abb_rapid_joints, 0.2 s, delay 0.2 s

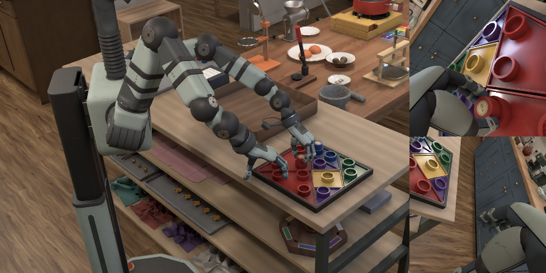R joints 157 -4 -49 126 -42 -5 -23, 432 -359 204, 0 0 -100, 100 0 0, 81, tips 13 -10 103, 18 89 104, 3 90 105, -11 90 102. L joints 112 -16 19 61 -6 -18 -26, 607 -89 48, -2 -1 -100, -67 75 1, 23, tips 12 -19 105, 20 -55 106, 6 -56 105, -8 -36 47. Torso joints 736. Base. Camera 225 -1462 1039, 4 85 -53, 99 -10 -9
T_ROB_R: MoveAbsJ [157.5,-4.1,-48.5,126.0,-42.3,-5.1,-22.5], vmax, fine, tool0;
T_ROB_R: g_MoveTo 80.6;
T_ROB_R: Set_thumb [12.5,-10.3,103.3];
T_ROB_R: Set_index [17.8,89.0,104.3];
T_ROB_R: Set_middle [3.3,89.6,105.3];
T_ROB_R: Set_ring [-10.6,89.9,102.2];
T_ROB_L: MoveAbsJ [111.7,-15.7,19.4,61.2,-6.1,-17.9,-26.3], vmax, fine, tool0;
T_ROB_L: g_MoveTo 23.4;
T_ROB_L: Set_thumb [12.1,-19.2,104.7];
T_ROB_L: Set_index [20.3,-54.8,105.9];
T_ROB_L: Set_middle [5.5,-55.7,104.6];
T_ROB_L: Set_ring [-8.3,-36.0,46.9];
Set_torso [736.0];
Set_base [0.0,0.0,0.0];

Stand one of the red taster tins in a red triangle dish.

T_ROB_R: MoveAbsJ [157.6,-4.1,-48.6,126.0,-42.3,-5.1,-22.5], vmax, fine, tool0;
T_ROB_L: MoveAbsJ [112.1,-15.6,19.5,61.6,-6.1,-18.0,-26.2], vmax, fine, tool0;
T_ROB_L: g_MoveTo 27.4;
T_ROB_L: Set_thumb [12.1,-17.5,104.8];
T_ROB_L: Set_index [20.1,-57.2,106.0];
T_ROB_L: Set_middle [5.6,-58.1,104.9];
T_ROB_L: Set_ring [-8.3,-36.1,46.8];
Set_base [0.1,-0.2,0.0];
